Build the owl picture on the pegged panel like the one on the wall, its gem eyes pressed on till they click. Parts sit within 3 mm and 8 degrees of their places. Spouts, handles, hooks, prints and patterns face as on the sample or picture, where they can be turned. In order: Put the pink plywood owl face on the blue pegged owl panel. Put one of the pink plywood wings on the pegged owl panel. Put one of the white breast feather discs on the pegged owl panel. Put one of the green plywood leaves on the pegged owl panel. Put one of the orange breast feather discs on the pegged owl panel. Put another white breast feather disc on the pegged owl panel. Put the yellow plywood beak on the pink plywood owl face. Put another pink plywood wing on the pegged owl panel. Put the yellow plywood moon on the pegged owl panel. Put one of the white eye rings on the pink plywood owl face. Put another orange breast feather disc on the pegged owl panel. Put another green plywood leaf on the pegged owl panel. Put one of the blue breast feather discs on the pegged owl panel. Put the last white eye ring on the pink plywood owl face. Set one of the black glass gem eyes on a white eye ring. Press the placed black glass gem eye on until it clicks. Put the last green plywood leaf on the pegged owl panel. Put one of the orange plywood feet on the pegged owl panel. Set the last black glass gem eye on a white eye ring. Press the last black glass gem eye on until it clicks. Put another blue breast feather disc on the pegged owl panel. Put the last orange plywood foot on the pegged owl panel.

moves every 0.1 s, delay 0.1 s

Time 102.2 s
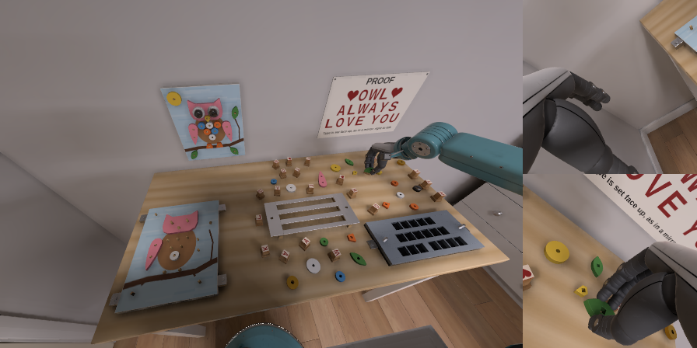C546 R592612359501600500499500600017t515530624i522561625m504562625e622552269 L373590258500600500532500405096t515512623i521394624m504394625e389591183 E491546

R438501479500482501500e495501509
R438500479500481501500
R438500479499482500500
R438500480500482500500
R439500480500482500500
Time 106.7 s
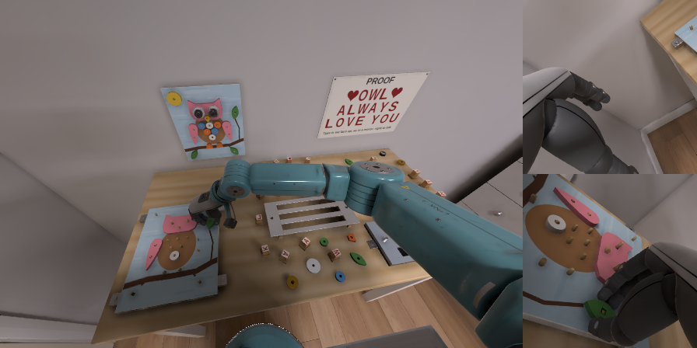C546 R456623313500600500401500516022t514527625i521563625m504564625e552571303 L373590258500600500532500405096t515512623i521394624m504394625e389591183 E491546

R500478500t501499500i500503500m500503500
R500476500i500502500
R500481500
R500489500i500501500
hold
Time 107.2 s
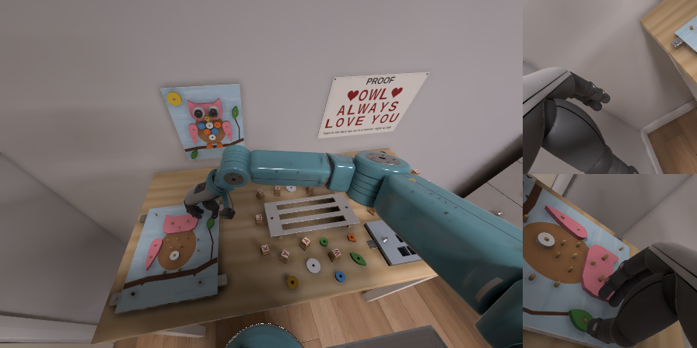C546 R456613313500600500401500516027t515526624i521566625m504568625e552566305 L373590258500600500532500405096t515512623i521394624m504394625e389591183 E491546

hold
R500500500
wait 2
Rt500496501i499506502m500496498
Rt500485502i498519503m501484486
Rt500472501i495527501m501478469
Rt501470499i495531497m502481458
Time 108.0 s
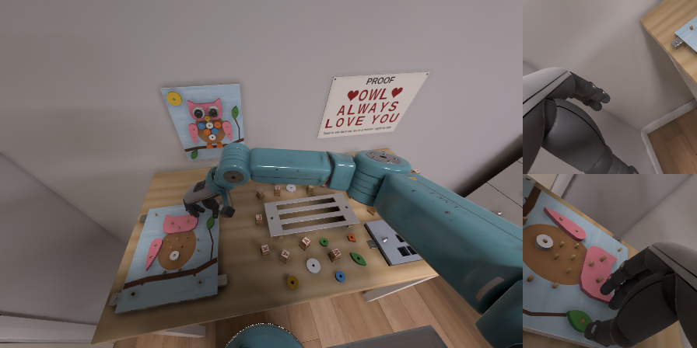C546 R456613313500600500401500516036t515518626i520579628m505557617e552566305 L373590258500600500532500405096t515512623i521394624m504394625e389591183 E491546

Rt501475496m501492465
Ri498512497m501498480
Rm501499494
Rm500500497
hold
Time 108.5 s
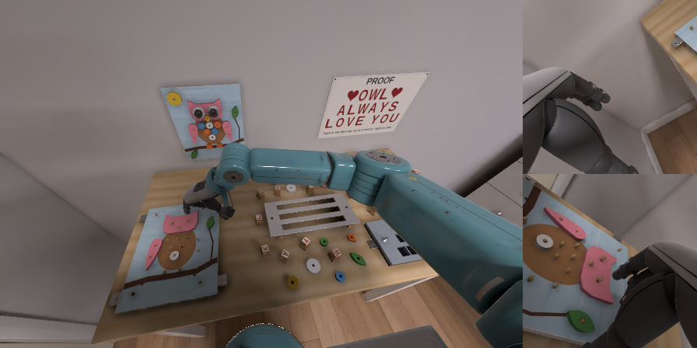C546 R456613313500600500401500516072t515488623i515606624m506544575e552566305 L373590258500600500532500405096t515512623i521394624m504394625e389591183 E491546

hold
R501500500t500502501i500497501m500500499
R508500502500501500500t500512502i500489502e508496502
R517500505500503500500t500516501i500484500
R530500508500505500500t500514499i500486497
R542500511500506500500t500510494i500489490
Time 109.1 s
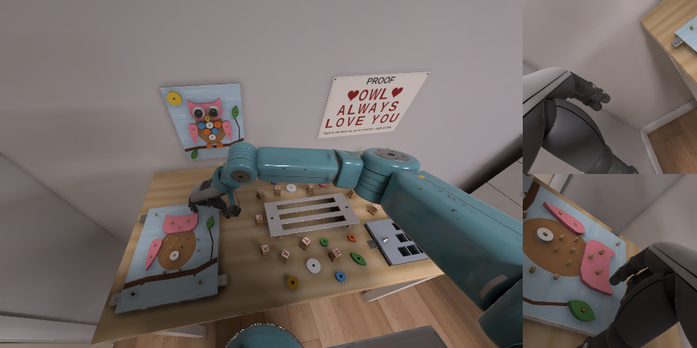C546 R461612315500600500402500519053t516500625i516592625m506544574e555565306 L373590258500600500532500405096t515512623i521394624m504394625e389591183 E491546

R552500513500508500500t499510488i500489483
R558500515500509500500t500511484i500489486
R560500516500509500500t501510487i501490492
R561500516500509499500t501512493i501491498e552491482
R561500516500510499500t500502498i500499499e549489479
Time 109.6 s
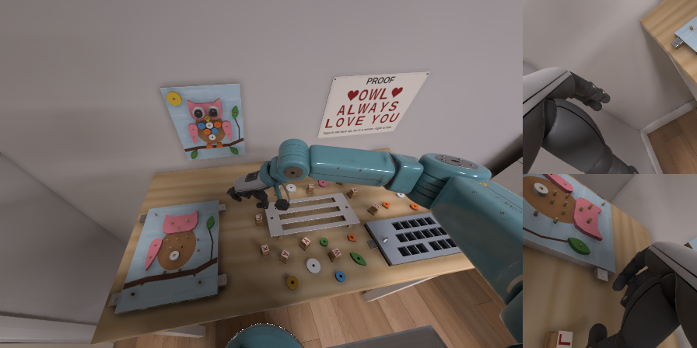C546 R490612322499600500406499533028t516517608i516574608m506544574e581564301 L373590258500600500532500405096t515512623i521394624m504394625e389591183 E491546

R561500516499510500500t500505499i500496499m500500498e547490476
R560501516499509500500i500498500m501500500e543491474
R560500516500509499500m500500501e539489472
R560500516500510499500t501502500m500500501e535488471
R561500516500510500500t501500500i500499500
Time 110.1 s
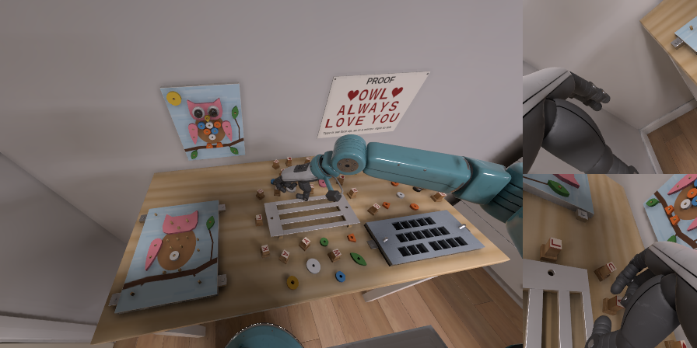C546 R522612331500600500413500549019t516523606i517570608m506544574e605559288 L373590258500600500532500405096t515512623i521394624m504394625e389591183 E491546

R561501516500509500500t501503499i501496499m500500498
R561500516500509500500t500499500i500499500m500500499
R560500516500509500500t500501500i500501500m500500501
R560500516500510499500m500500501
R560500516500510499500
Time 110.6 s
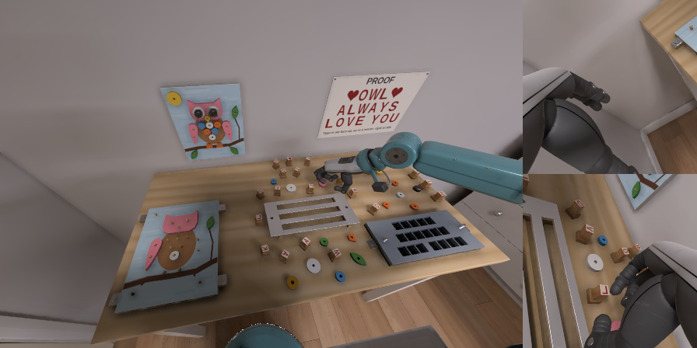C546 R554612339499600500423499564017t517524606i517569607m506544574e620553272 L373590258500600500532500405096t515512623i521394624m504394625e389591183 E491546

R561500517500509500500
R561500516500509500500
R561500516500510499500
R561500516500510499500
R561500516500510500500
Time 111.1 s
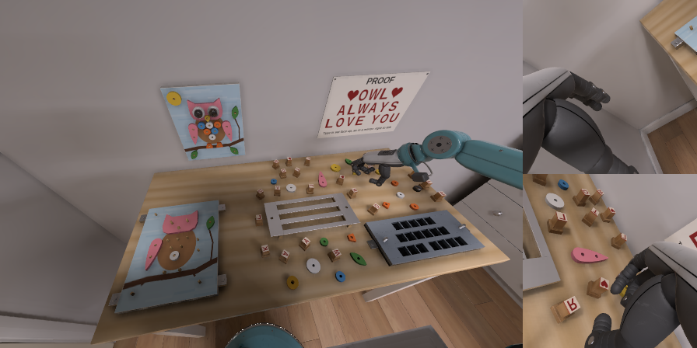C546 R587612347500600500435500576017t517525606i517570607m506544574e624550264 L373590258500600500532500405096t515512623i521394624m504394625e389591183 E491546

R560500516500509500500e499498503
R560501516500509499500
R558502516500509499500
R554506514500509499500
R539514510500507499500
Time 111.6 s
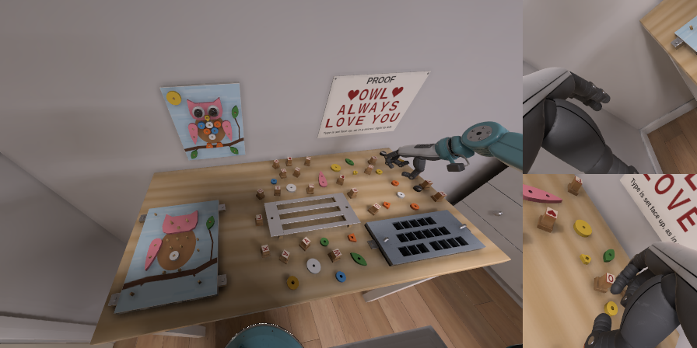C546 R618612356500600500449500586017t517525606i517570607m506544574e623550267 L373590258500600500532500405096t515512623i521394624m504394625e389591183 E491546

R523521506
R510519503500502500500
R504512501
R501505500
R500502500
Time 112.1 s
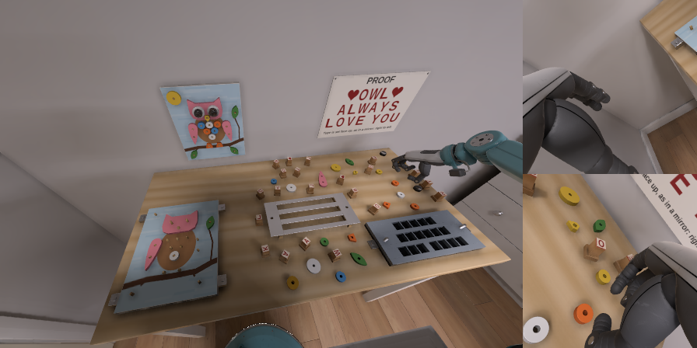C546 R627620358500600500453500588017t517525606i517570607m506544574e619555273 L373590258500600500532500405096t515512623i521394624m504394625e389591183 E491546

hold
hold
R498506500
R497514500
R497522501
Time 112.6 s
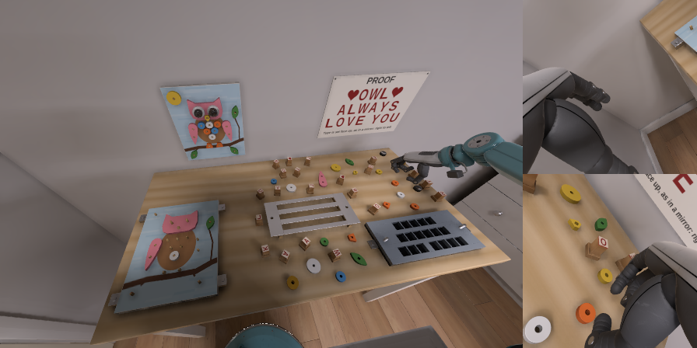C546 R627622358500600500453500589017t517525606i517570607m506544574e619556273 L373590258500600500532500405096t515512623i521394624m504394625e389591183 E491546

R498525501
R499520500
R500511500
R500504500
hold
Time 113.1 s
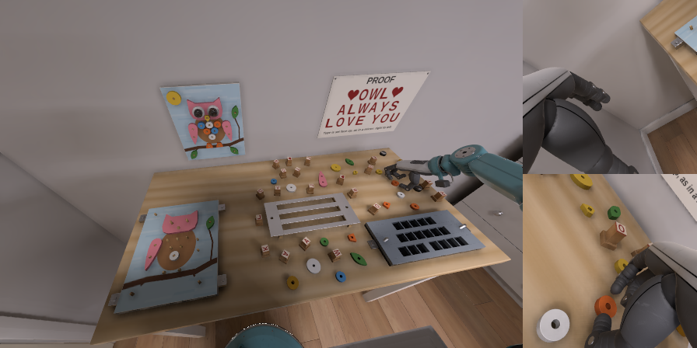C546 R626631358500600500453500589017t517525606i517570607m506544574e616561275 L373590258500600500532500405096t515512623i521394624m504394625e389591183 E491546

hold
hold
Rt500505500i500495500
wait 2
Ri500495500
hold
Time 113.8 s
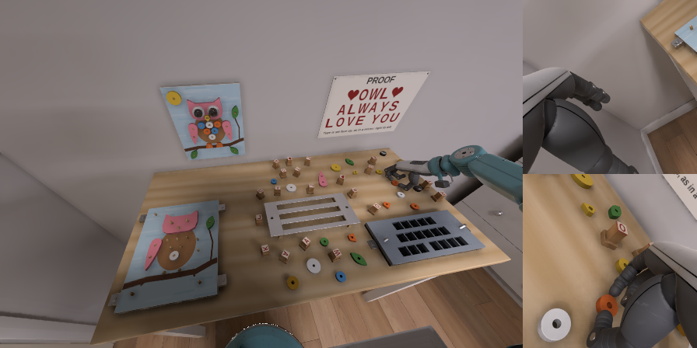C546 R626631358500600500454500589011t517529606i517565608m506544574e616561275 L373590258500600500532500405096t515512623i521394624m504394625e389591183 E491546

Rt500497500i500499500
Rt500501498i500498498m500500499
Rm500500497
Rt501503499i501496499
Rt501503500m500500497
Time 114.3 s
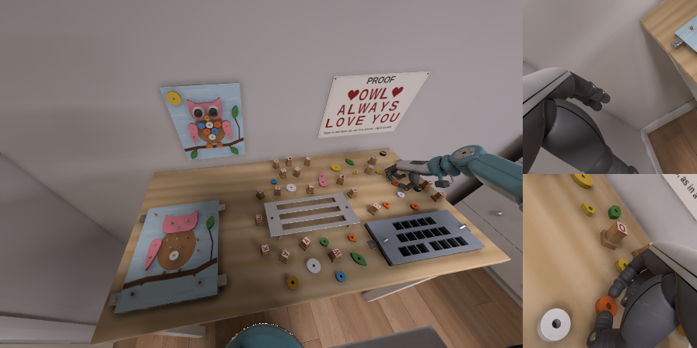C546 R626631358500600500454500589010t517528606i518563607m506544573e616561275 L373590258500600500532500405096t515512623i521394624m504394625e389591183 E491546

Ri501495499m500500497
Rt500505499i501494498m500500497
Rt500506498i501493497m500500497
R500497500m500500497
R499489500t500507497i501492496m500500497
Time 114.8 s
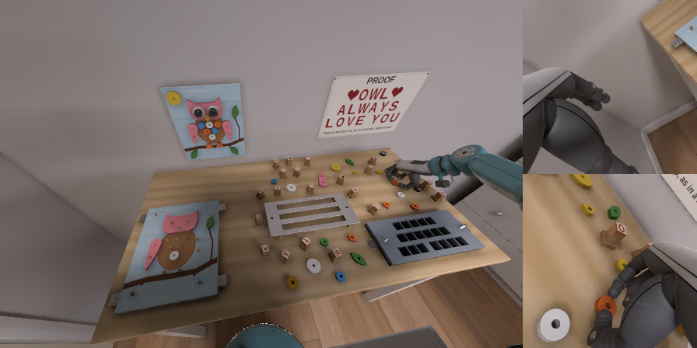C546 R626631358500600500454500589010t517529607i518563608m506544568e616561275 L373590258500600500532500405096t515512623i521394624m504394625e389591183 E491546

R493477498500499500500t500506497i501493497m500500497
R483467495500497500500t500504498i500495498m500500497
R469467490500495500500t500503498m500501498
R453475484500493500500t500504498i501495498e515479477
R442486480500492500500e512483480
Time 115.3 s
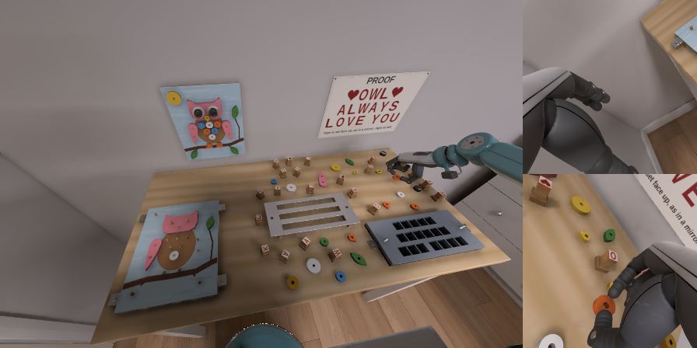C546 R619619356500600500450500587010t517529607i518563608m506544564e622554269 L373590258500600500532500405096t515512623i521394624m504394625e389591183 E491546

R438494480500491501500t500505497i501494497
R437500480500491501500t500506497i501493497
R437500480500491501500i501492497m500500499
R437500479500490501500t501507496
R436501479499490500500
